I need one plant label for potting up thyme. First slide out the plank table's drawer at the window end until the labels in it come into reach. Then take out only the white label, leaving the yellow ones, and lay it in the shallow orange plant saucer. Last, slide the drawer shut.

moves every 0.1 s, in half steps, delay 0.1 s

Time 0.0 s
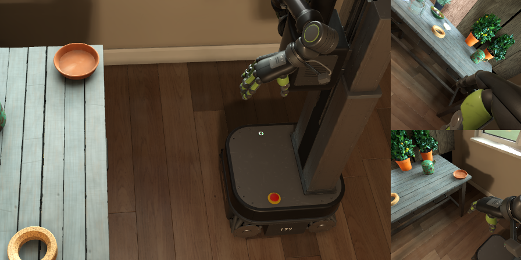C555 R564810499500600500401500488083t516498613i525600610m507602614r489602610l471598591e569777578

hold
R500504500
R500516500e500516500
R500530500e500532500
R500544500e500544500
R500554500e497546501
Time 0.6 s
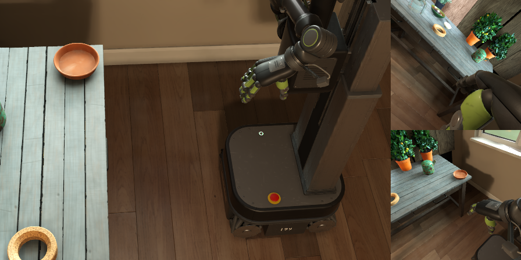C555 R564814499500600500401500488083t516498613i525600610m507602614r489602610l471598591e569780578

R500550500e497544501
R500544500e499542502
R500542500e500542500
R500542500e500542500
R500540500e500542500
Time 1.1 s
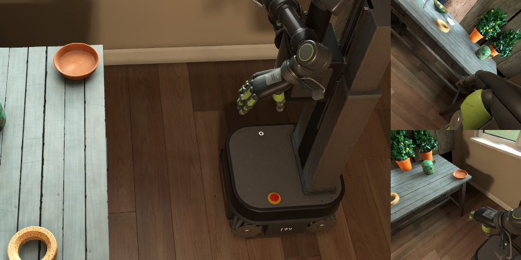C555 R564827499500600500401500488083t516498613i525600610m507602614r489602610l471598591e568792578

R500540500e500542500
R500540500e500542500
R500536500e502542501
R500522500e504536501
hold
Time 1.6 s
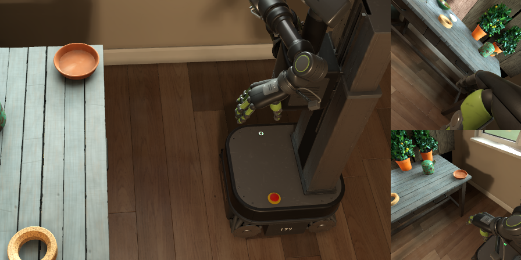C555 R564837499500600500401500488083t516498613i525600610m507602614r489602610l471598591e568802578

hold
hold
hold
R499502502
Rt500502500i500499500m500498500r500499501l500499501
R489504505499496502500t500507500i500494502m500493500r500493501l501495503
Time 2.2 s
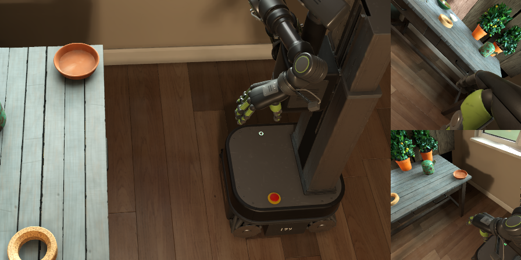C555 R564837499500600500401500488083t516498613i525600610m507602614r489602610l471598591e569805578

R476510510497492505500t500512500i500490503m500488500r500488501l501492504
R453518519493486510500t500511500m500488500r500490500l501492504
R432526529487480515500t500511500i500491502m500488500r500492499l500492503
R414534534485476519500t500511500i500489502m500488500r500492499l500491503
R406538535485474522500t500510500i500488501m500488500r500489500l500491503
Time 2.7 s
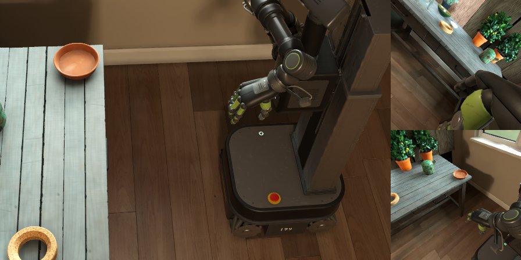C555 R555841503494600495403493479062t516511614i525590613m506588614r489588611l472588595e562805587

R404538534486476524500t500509500i500489501m500489500r500488500
R404540531485476526500t500509500i500491500m500495500r500495500l501493502
R403540529484478528500t500500499i500502500m500499500r500496500l501496501
R402538523483482529500t501512497i499497500m500495499r500497500l500496501
R404534517483486532500t500502500i500499500m500498500
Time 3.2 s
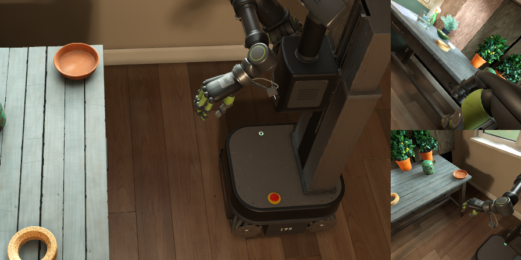C555 R530851511476594478413469461036t516523613i525576614m506575614r489576611l472577599e551813609

R406532511485488533500t500503501
R408530503485492533500t500502500i500498500m500499500l500499500
R409528499484496535500t502517495i499492499m500495499e468546508
R414528492485500536500t499500500i500499500m500501500e464550493
R414528488485504536500t499496501m500502500
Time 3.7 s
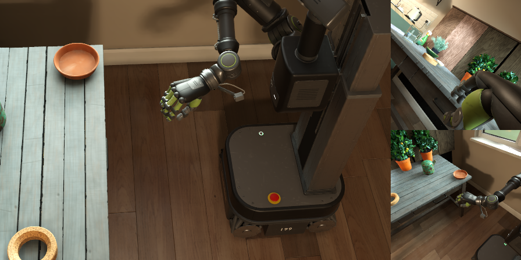C555 R506859513453580463431441459025t517531612i525573614m506572614r489573611l472574599e544823618

R422530483485506536500
R424534480484508538500
R434542477484510535500
R440550474482514534500
R449558472480516533500
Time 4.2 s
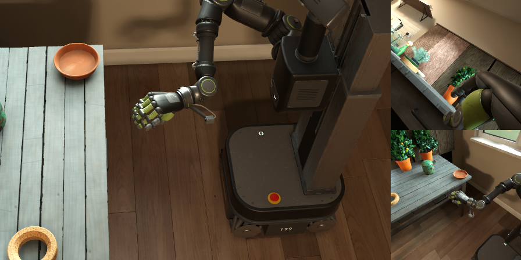C555 R485867509430557457451418471030t516528613i525573614m506574614r489573611l472575599e536836610

R457566471481518531500e481586417
R467570470481518528500e492592415
R476570472482518524500
R487556477485516519500
R492540483489512512500
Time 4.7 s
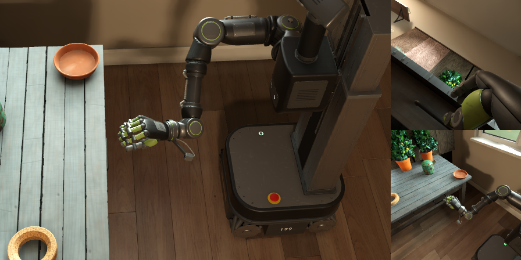C555 R474884502413531462470405491030t516527613i525573614m506574614r489573611l472575599e532858590

R497520491493506507500
hold
R502500501
hold
hold
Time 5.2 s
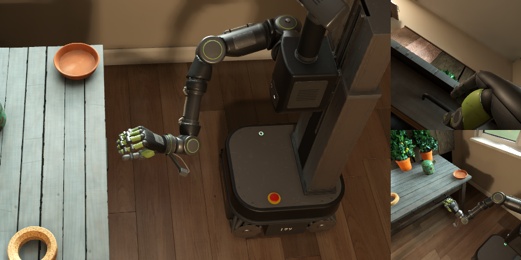C555 R473890499409523465476403498030t516527613i525573614m506574614r489573611l472575599e534865583

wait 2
R500496500
hold
R503496499
R503498499
hold
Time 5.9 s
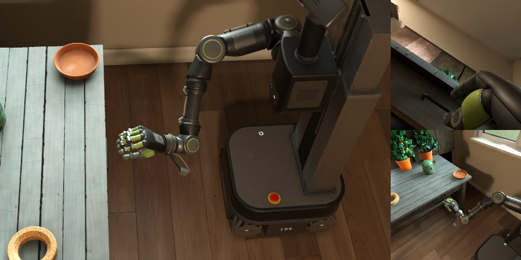C555 R473889499409524465476403498030t516527613i525573614m506574614r489573611l472575599e534865583

hold
R494498498
R482498498
R470498494
R461496493
R461496493
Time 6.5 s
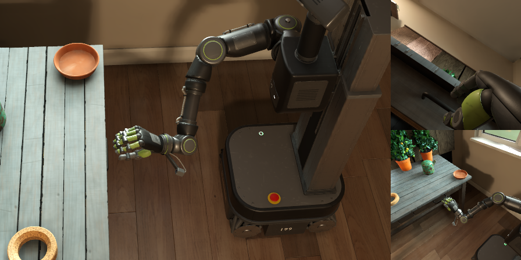C555 R469889499409523465476403498030t516527613i525573614m506574614r489573611l472575599e535865582

R465498495
R472498495
R478498497
R484498499
R488498499
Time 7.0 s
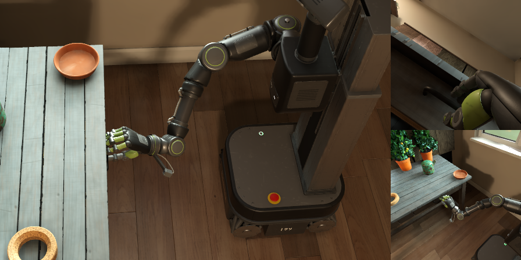C555 R460889497409523465476403498030t516527613i525573614m506574614r489573611l472575599e536868578

R494498498
hold
hold
Rt500503500i500499500m500498500r500497500
Rt500505500i500497500m500496500r500495500l500498500
Rm500496500r500494500
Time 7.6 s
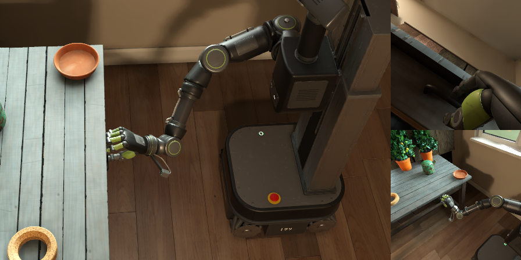C555 R459889497409524465476403498029t516528613i525573614m506573614r489573611l472575599e537868577

Rt500504500i500496500m500496500r500494500
Rt500504500i500495499m500496500r500494500
Rt500504500m500496500r500494500
Rt500504500m500496500r500494500l500505500
Rt500504500i500501500m500495500r500494500
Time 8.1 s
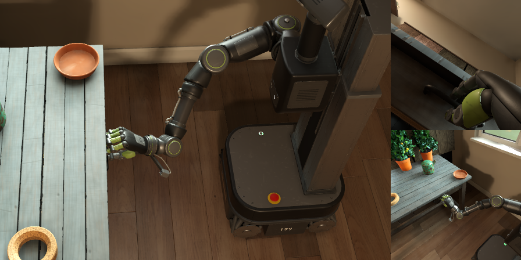C555 R459889497409524465476403498016t516534613i525566613m506567614r489564612l472573599e537868577

Rt500504500i500502501m500495500r500494500
Rt500504500i500503501m500495500r500494500
Rt500505500i500501500m500495500
Rt500505500i500497500m500495500
Rt500503500m500495500r500498499
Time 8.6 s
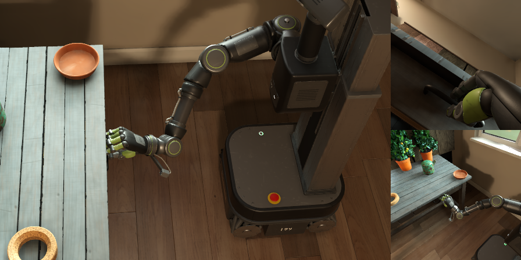C555 R459889497409524465476403498009t516539613i525569614m506560614r489557612l472578599e537868577

Rt501500499i500499500m500496500
Ri500497500m500497500
hold
Ri500496500
Rt500499500i500495499
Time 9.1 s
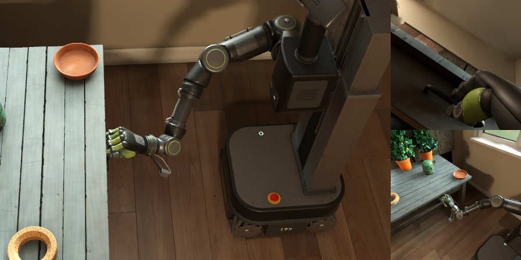C555 R458889497409524465476403497004t516539613i525564613m507555615r489556612l472578599e537868577

Ri500496499
hold
Ri500497499
Rt501513496i499496499m500495498r500497499
Rt503525488i499490497m499492496r500496499
Rt506534480i498485494m499489494r500494498l500499500
Rt506531482i498484494
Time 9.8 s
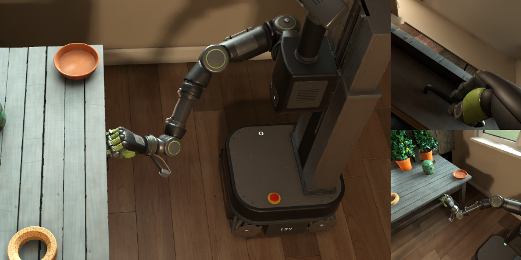C555 R458889497409524465476403497000t516542612i525559612m506554614r489556612l472578599e537868576

R509496501t506530482i498484493m500490495r500493497
R515496503l500501500
R524496504l500502500
R533496505500500500500m500491496r499495498
R544496506499500497500l500499500
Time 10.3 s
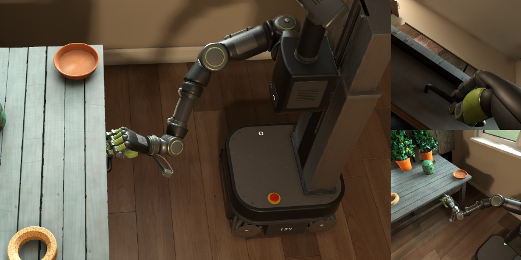C555 R461889497409524465476403497000t516543612i524558612m506553614r489554611l472578598e536867578

R558496508500500493500e488486533
R569494508501502491500
R578494509502502487500
R585494510501500484500t506530483r500496498l500502500
R590494510502500482500
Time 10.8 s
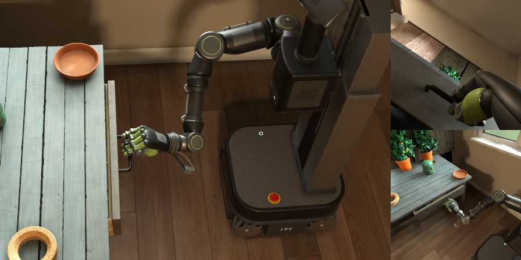C555 R477889499412532466467406496000t516543612i524558611m508553614r488554611l472577599e533863585

R590494510501500481500
R588496509501500481500i498485494m497490495r500498499l500499500
R590496510501500481500e498496511
R590494510502500482500e499502504
R588494509502500482500e500502500
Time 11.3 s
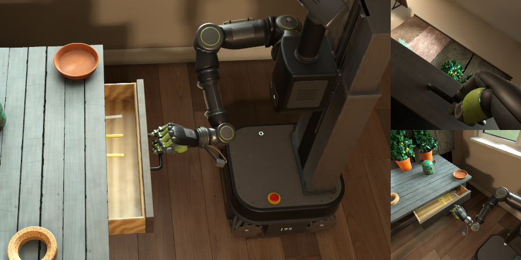C555 R499889502418547466452412495000t515543612i521558611m508552614r488554610l472577598e532859589

R585496510502500482500t507531482i502485494l500502500e502506494
R576496508501500484500
R566496506500500486500
R547496505501500488500r500499500l501499500
R534496504
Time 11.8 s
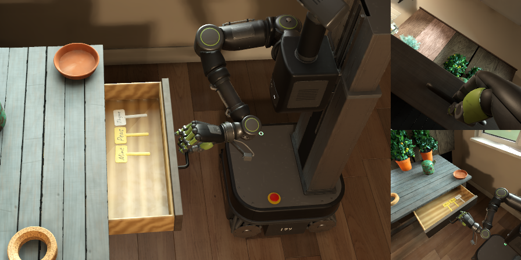C555 R518889504426558467440420493000t515542612i520557611m508552614r488553610l471579598e532861589

R519496501
hold
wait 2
R503498499i502485494m498490495r500498499l500501500
hold
hold
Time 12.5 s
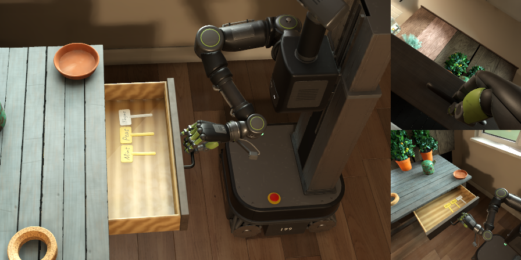C555 R521890505427560467439421493000t515542612i521557611m507552614r488554610l472578598e533861588

Ri500485494m500491495l500499500
Rt506528486i499486495m501492496r500499500
Rt503513495i500494498m501496498
Rt500499500i501500500m499500500r500500499l500501500
Rm498501500r500501500l500502500
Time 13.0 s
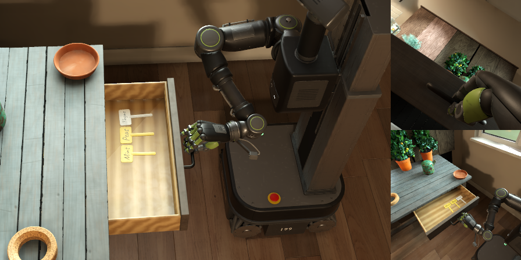C555 R521889505427560467439421493000t515542612i521558611m506552614r488554610l472578598e533861588

Rt500499499i501501500m499501500r500502500l500503499
Rt500500499i500502501m499502500r500503500l500503499
Rt500498499i500504501m499504500r500504500l500504499
Rt501490500i501513502m500515500r500515502l500506498
Rt501487501i502516502r500512501l499510497
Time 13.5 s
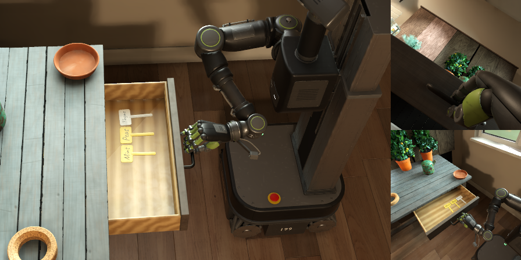C555 R521889505427560467439421493004t515539612i523562612m504556614r488557610l472581598e533861588

Rt501491501i502510501l499507498
Ri501503500m502508500r501504500l499504499
Rt500499501i500499500r501505500
Rl500499500
R503494502502500497500r500503500
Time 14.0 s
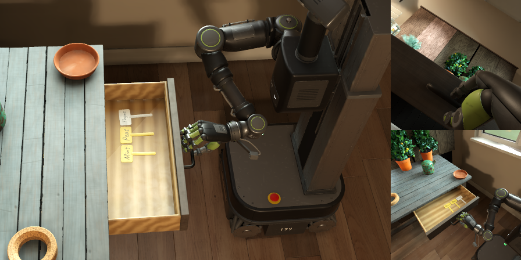C555 R521889504427560467439421493027t516528613i524571614m506572614r489571611l472588596e533861588

R509486501503498492500
R515474503505498486500
R517464504508498481500l500499501
R515452506511498476500
R510440507513498470500l500498501
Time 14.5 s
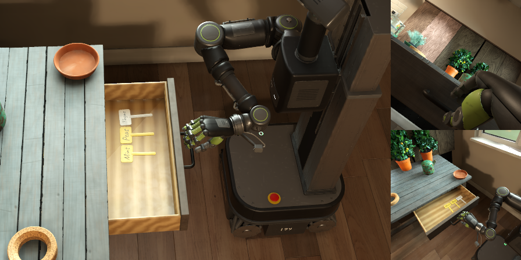C555 R524884505434569469431429489028t516528614i524572614m506572614r489573611l472587596e532859589

R499436504515500467500l500495501
R489436502515502467500l500495502
R470442501513502470500l500495501e500490507
R450450500512502475500e499494509
R426460503510504478500l500496501
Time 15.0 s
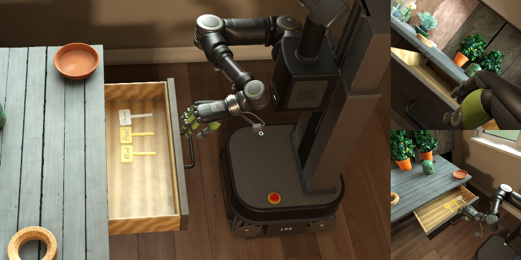C555 R521869507456587479414452482028t516528614i524572614m506572614r489573611l472580598e532855593

R412470505508504481500l501494501
R407486516508504481500
R410500529508504481500i501500500l500497501
R418516546509504480500l500498500e498512532
R428532560509502480500l500499500e497520539
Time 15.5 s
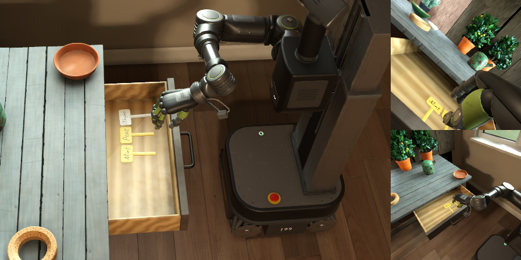C555 R499865511473596488406471482028t516528614i525572614m506572614r489573611l472575599e531853597

R433540570510502478500e499526548
R435542574510502475500
R441542569509502477500l499503500
R448538562509502480500
R460528548507502486500
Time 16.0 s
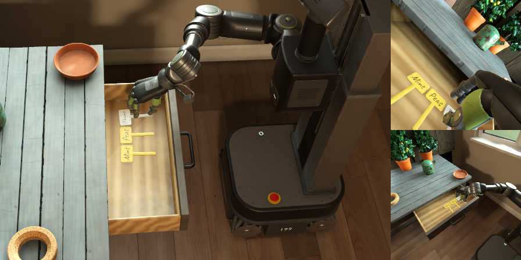C555 R483876529493600497402493481028t516528614i525572614m506572614r489573611l473571599e531858607

R473520533505500489500
R486510517
R496502507
hold
hold
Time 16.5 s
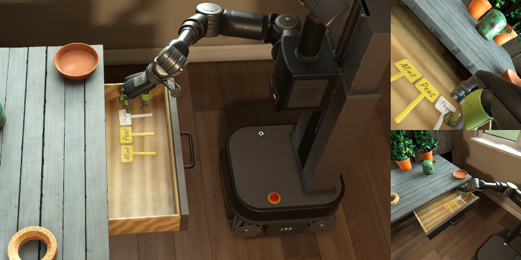C555 R478880535500600499402500481028t516528614i525572614m506572614r489573611l472574599e532858610

hold
hold
hold
R504498498
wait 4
Rt500495501i499506500m500495498r500498499
Rt500486501i497516499m499483486r499485493l501492500
Rt500476501i495524497m499479471r499476477l502475492
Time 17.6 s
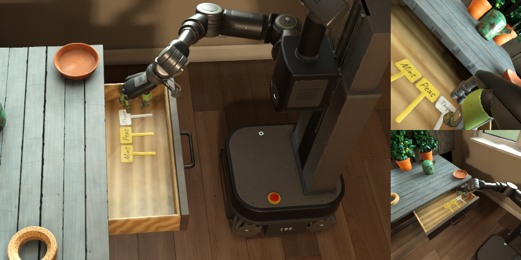C555 R478880535500600500402500481029t516527614i525573614m506571614r489572611l472574599e532858610

Rt500475499i493523495m500484463r499476461l503469475
Ri495515496m501495474r501490463l501479461
Rm501499487r500498476l500494468
Rt500496499m500499495r500500492l499502484
Rm500499496r500500496l500501496
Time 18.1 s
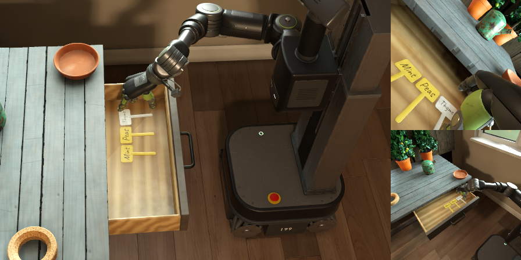C555 R478880535500600500402500481058t516500614i518599610m506551575r488547568l474541563e532858610

R500502500t500503500i499496501m500500497l500501498
R497508498t501508499i499492501
R489520498t501511495i499490497
R483532496500502500500t501512490i500490492
R478542497t502513485i502490487
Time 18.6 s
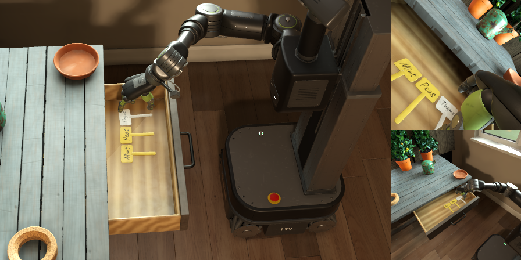C555 R477882535500600500402500481048t517506612i517591610m506550571r488547564l474544558e532859610

R476546496t500510496i500496500r500500499l500500499e500524490
R478546497t500498500i500502500r500499500l500500499
R485540497t501501496i501499496l501500500
R491532499t500504499i501493497m500500499r500500499l500500499
R496526499t501516496i502484496m500500497r500500498l500500498
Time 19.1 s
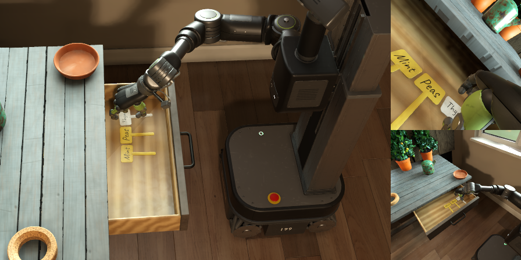C555 R471893534501600500402501482034t518516603i518584603m506550571r488546564l474544558e532864608

R497522501t500500498i500500498m500500501r500501500l500500501
R498514499t500500499i500501499m500500501l500500501
R498508499t500493498i499508498r500500501
R501502498t500496498
hold
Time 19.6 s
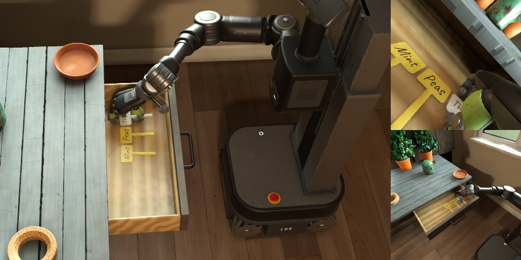C555 R470898534500600500402500482026t518522600i519579599m506550571r488547563l474544558e532866608

hold
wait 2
R500500500
R500502500
hold
R503504499
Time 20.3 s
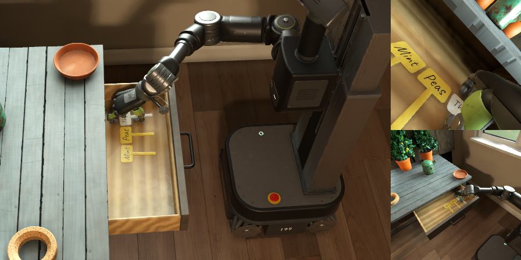C555 R470899534500600500402500482030t518519598i519582597m506550571r488546563l474544558e532866608

R503504499
R503506499
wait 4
R501504498
Rt501500500i500499500
Rt500505500i500495500
hold
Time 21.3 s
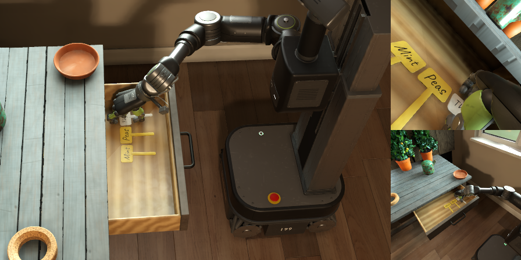C555 R470899534500600499402500482030t518519598i519582597m506550571r488546563l474544558e532866608

hold
Rt500503500i500495500
Rt500503500
Ri500495500
Rt500503500i500495500
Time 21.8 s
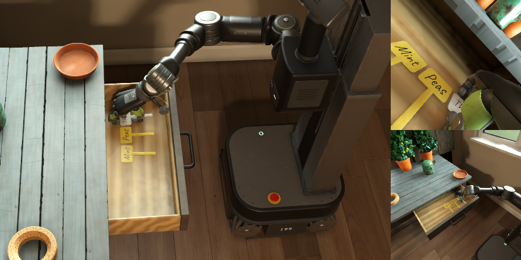C555 R470899534500600499402500482022t518524597i520574597m506550571r488546563l474544558e532866608

R500504500t500503500
Rt501500500i500499500
R502506501t501503499i501497499m500500498r500500499l500500499
Rt501505498i501495498m500500497r500500498l501500498
hold
R501504498t500505498i500493498m500500497r500500498l501500498
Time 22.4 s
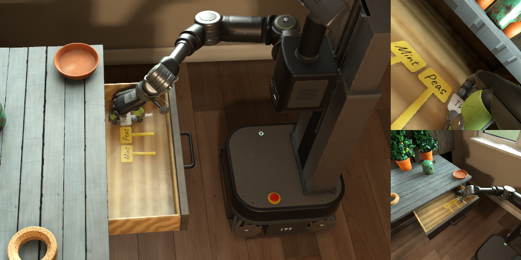C555 R470899534500600499402500482020t519526597i520573598m506550568r488546562l474544557e532866609

Rr500500498l500500498
hold
Ri501493498m500500497r500500498l500500498
hold
Rr500500498l500500498
R500502500502502501500m500500498r500500498
R500496500
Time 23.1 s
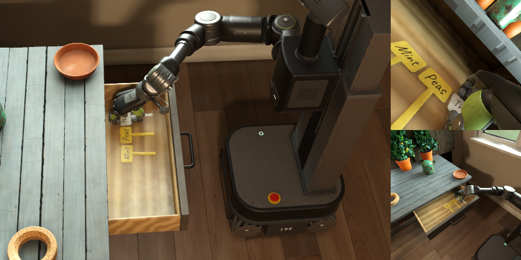C555 R470899534500600499402500482020t518526597i520574598m506550564r488546559l475544553e532866609

R503482499503502499500m500500498r500500498l500501499
R507464500502504501500
R514446500500508500500
R517434500500512500500
R517424500500516500500
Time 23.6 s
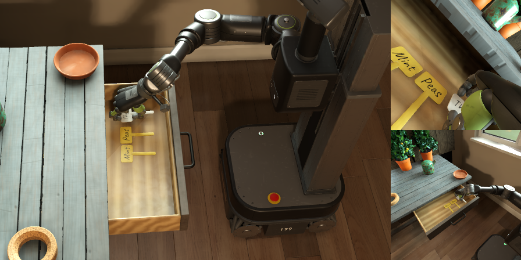C555 R471893534500600500401500486020t518526598i520573598m506550562r488546557l474545552e532863608

R517418500500522500500e497468476
R516414501500528500500
R512416501502532501500
R503418502502536501500
R494424508500538500500
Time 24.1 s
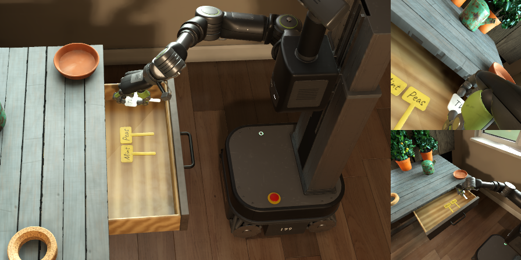C555 R475873535500600500400500507020t518526598i520573598m506550562r488546556l474545552e531853602

R479434517500540500500
R463446526500538500500
R449458533498534503500
R439468541494530505500
R433476546487522508500
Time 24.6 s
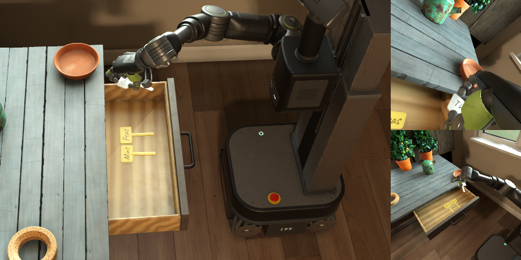C555 R468857540500600499408500539020t518526598i520573598m506550562r488546556l474545552e534842590

R429484548479514513500
R425490553474508516500
R424496555469502520500
R424498555467500521500
R422498554467498521500
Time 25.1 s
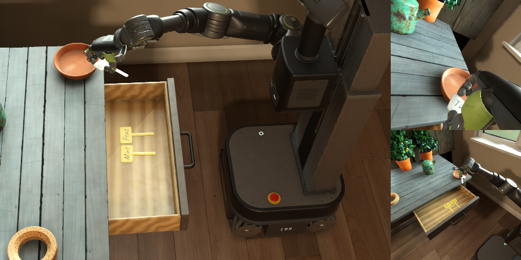C555 R449853552489598482414500550020t518526598i520573598m506550562r488546556l474545552e534840593

R424498552467498521500
R424496552468500522500
R431498548470500519500
R440498542474500516500
R457498529481500514500
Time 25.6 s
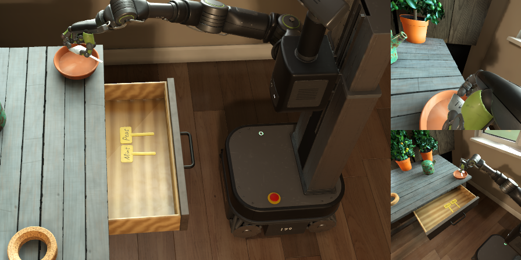C555 R430853564475586455413501550020t518526598i520573598m506550562r488546556l474545552e533843599

R472496517488500511500
hold
R497498501
hold
hold
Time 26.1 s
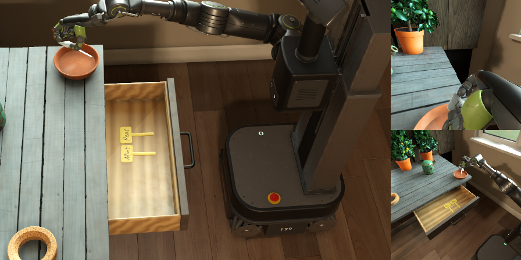C555 R423852569469579447413500550020t518526598i520573598m506550562r488546556l474545552e533842596

R501502498
R501508498
R502518501
R503524499
R504528501
